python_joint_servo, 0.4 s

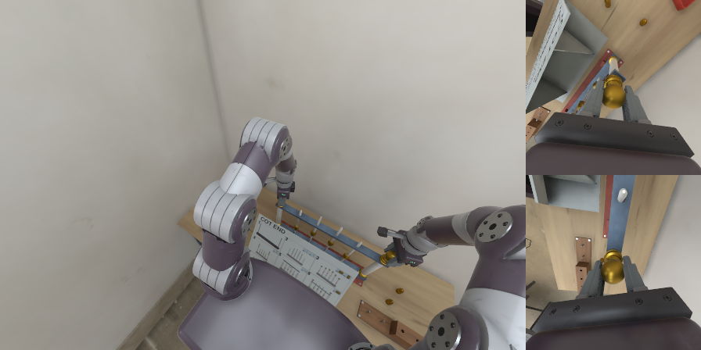R joints 7 24 31 97 0 27 66, 433 -231 278, 0 0 -100, 95 30 0, 35. L joints 5 20 39 92 1 29 -67, 436 219 278, 0 -1 -100, 88 48 0, 36. Torso joints 856. Base. Camera 11 41 969, 55 36 -76, 55 -84 0
right.servo_j([0.114, 0.421, 0.541, 1.697, 0.002, 0.479, 1.151])
right.gripper.move(0.035)
left.servo_j([0.087, 0.353, 0.673, 1.599, 0.017, 0.510, -1.167])
left.gripper.move(0.036)
torso.move(0.856)
base.move(0.000, 0.000, 0.000)

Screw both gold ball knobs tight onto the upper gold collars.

right.servo_j([0.107, 0.422, 0.543, 1.692, -0.010, 0.490, 2.090])
right.gripper.move(0.000)
left.servo_j([0.085, 0.348, 0.677, 1.606, 0.008, 0.501, -2.085])
left.gripper.move(0.000)
